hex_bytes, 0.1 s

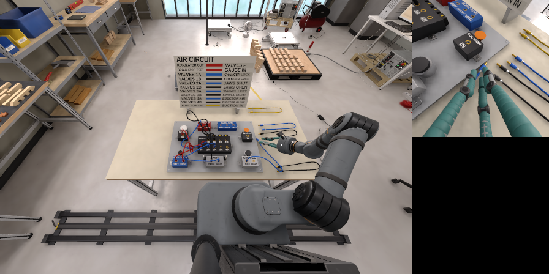R 392 806 484, -46 68 57, 11 -59 80, 18. Base. Head 0 57. Camera 841, 0 84 54, 100 0 0

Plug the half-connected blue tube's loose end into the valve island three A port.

7F67CF83B800800800DB2800800800800800
